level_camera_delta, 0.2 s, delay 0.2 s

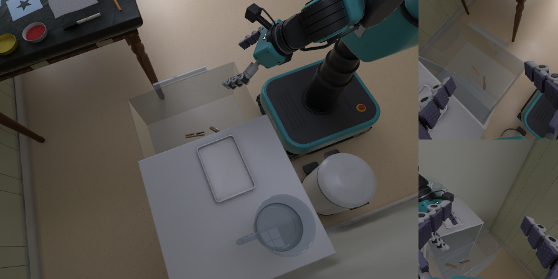R 11 347 576, -43 7 -90, -90 -15 42, 116. L 16 564 423, -60 76 23, 36 0 93, 116. Camera 1568, -8 93 36, 100 9 0

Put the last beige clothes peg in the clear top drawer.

R500500500 L512491503503501507501
